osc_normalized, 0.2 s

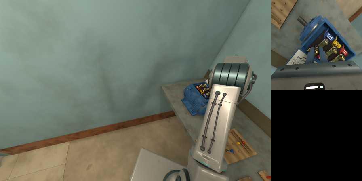R 670 -130 205, 0 0 -100, 9 100 0, 15. Base. Camera -3 181 750, 64 26 -73, 38 -92 0

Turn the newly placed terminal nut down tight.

[0.000, 0.000, 0.000, 0.000, 0.000, 0.000, 0.48, 0.000, 0.000, 0.000]
